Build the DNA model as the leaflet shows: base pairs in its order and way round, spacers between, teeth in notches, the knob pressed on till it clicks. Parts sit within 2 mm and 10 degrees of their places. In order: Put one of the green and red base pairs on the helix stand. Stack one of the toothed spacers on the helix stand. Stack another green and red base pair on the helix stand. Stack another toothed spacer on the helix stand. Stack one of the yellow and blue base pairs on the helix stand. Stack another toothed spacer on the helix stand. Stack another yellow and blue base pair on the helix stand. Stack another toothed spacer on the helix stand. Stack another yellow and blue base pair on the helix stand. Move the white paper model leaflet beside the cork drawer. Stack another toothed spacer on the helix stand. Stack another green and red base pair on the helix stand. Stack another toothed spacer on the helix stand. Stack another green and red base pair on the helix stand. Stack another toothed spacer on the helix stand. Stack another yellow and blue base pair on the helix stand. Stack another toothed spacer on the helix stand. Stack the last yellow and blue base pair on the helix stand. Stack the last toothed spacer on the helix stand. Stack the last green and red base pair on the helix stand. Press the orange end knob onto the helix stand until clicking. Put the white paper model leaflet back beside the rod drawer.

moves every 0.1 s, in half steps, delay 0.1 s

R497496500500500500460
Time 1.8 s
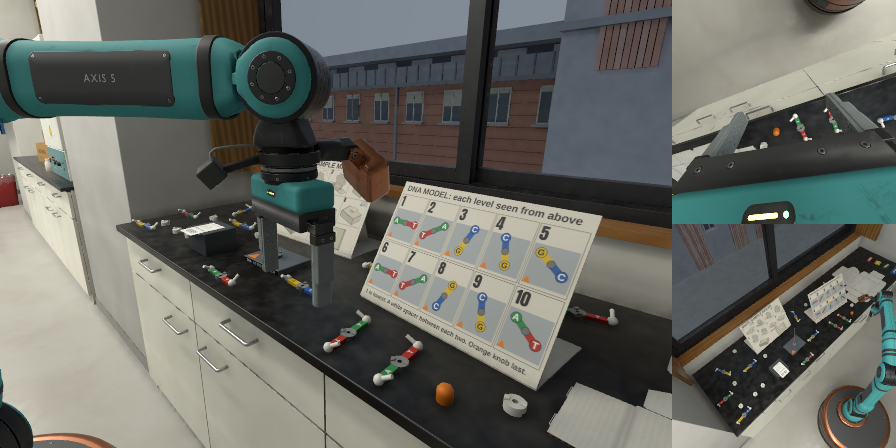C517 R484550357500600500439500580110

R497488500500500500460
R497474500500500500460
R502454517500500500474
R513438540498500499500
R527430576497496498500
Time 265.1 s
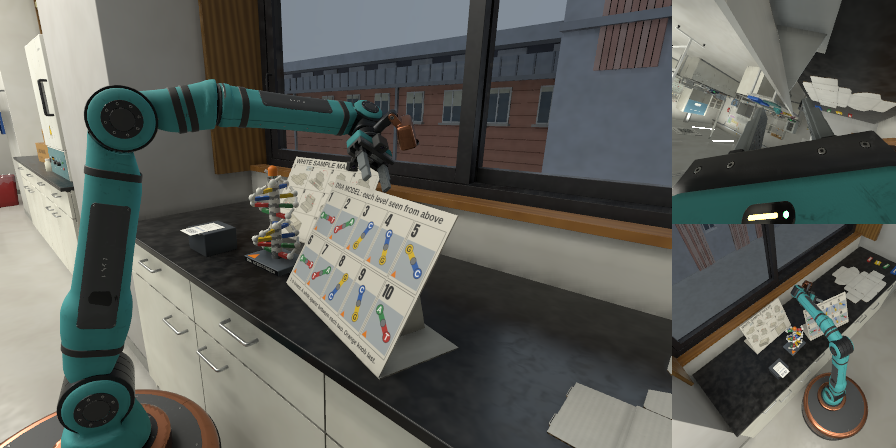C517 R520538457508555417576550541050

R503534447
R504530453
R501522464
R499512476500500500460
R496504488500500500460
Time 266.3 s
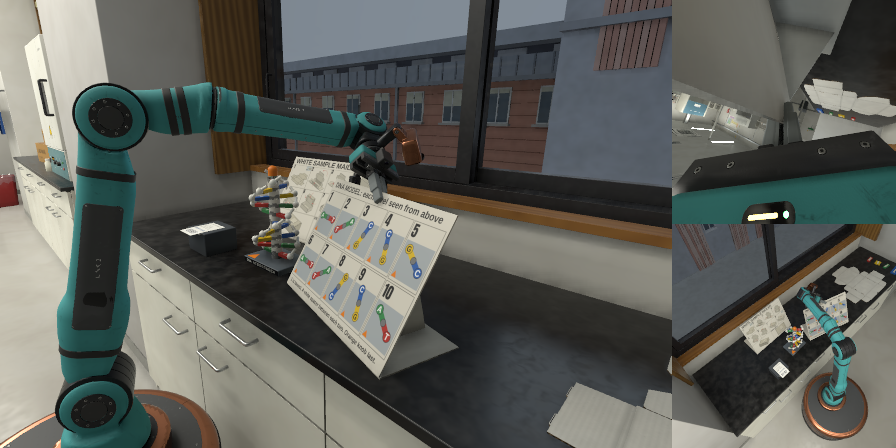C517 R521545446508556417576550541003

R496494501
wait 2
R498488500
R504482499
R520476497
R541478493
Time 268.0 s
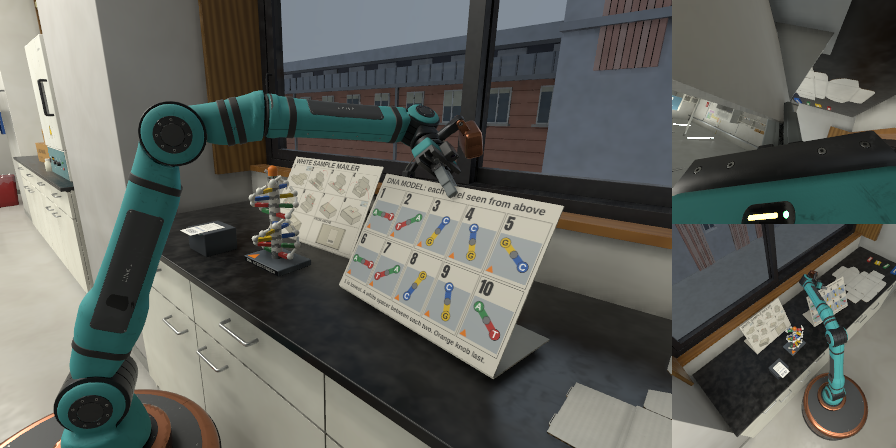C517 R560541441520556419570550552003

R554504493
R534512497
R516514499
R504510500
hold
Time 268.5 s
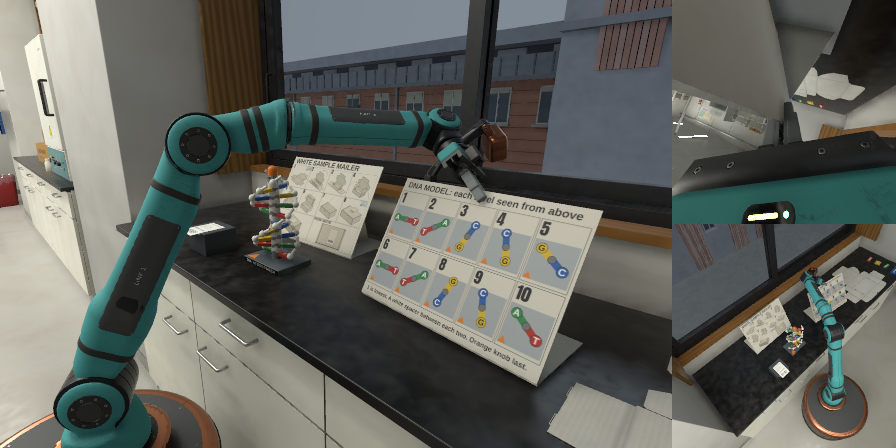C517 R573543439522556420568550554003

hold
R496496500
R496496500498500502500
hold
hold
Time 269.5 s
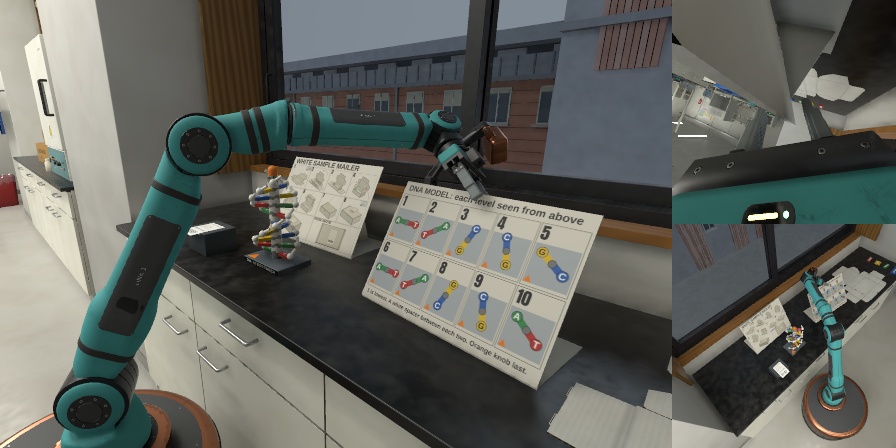C517 R573544439522556420568550554050

R491482526
R484466549
R477452567500500500540
R475446575500500500540
R477448569500500500538
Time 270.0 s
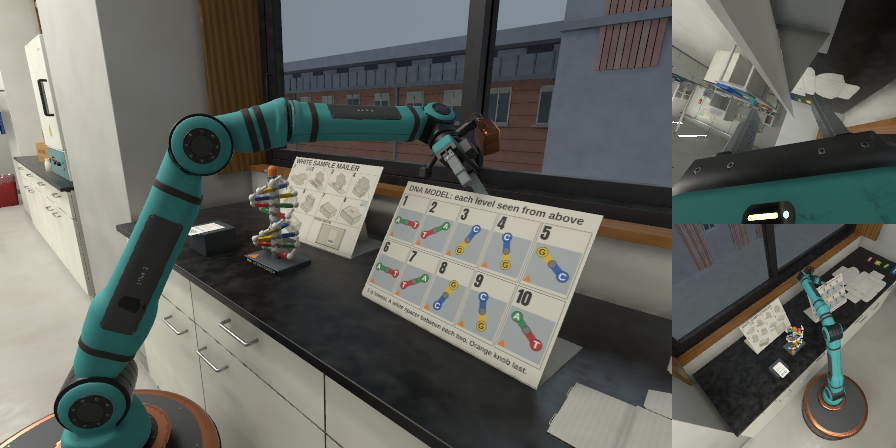C517 R570537450522556420568550554090

R484462553
R489474536
R491484518
hold
R496494500
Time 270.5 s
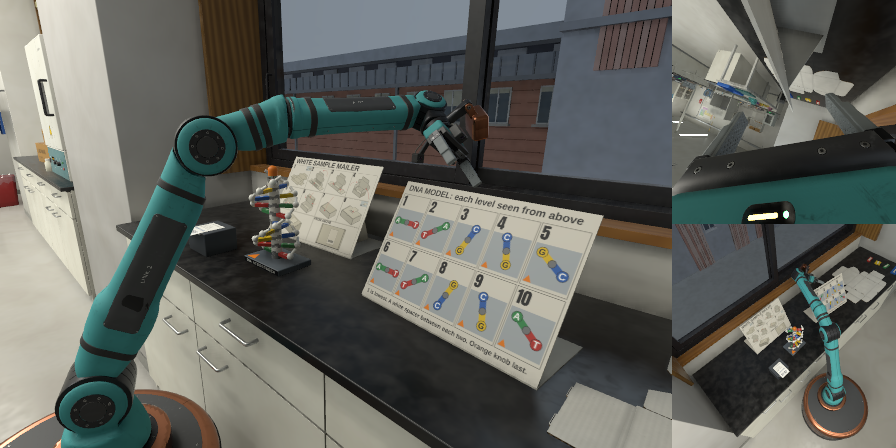C517 R568532457522556420568550554109

hold
R498498500
hold
hold
hold
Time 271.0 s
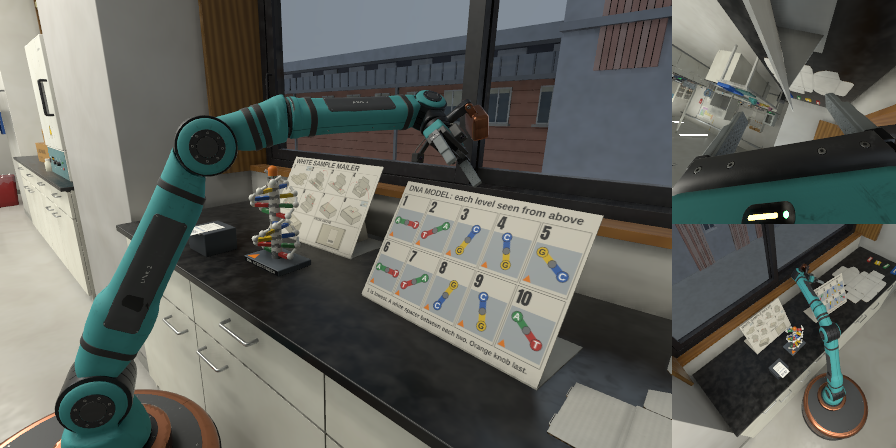C517 R568532457522556420568550554109

hold
hold
hold
hold
hold
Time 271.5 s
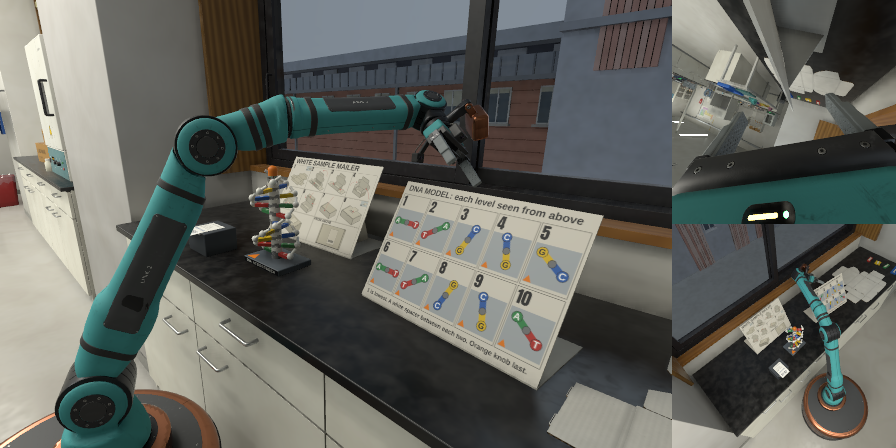C517 R568532457522556420568550554109

done
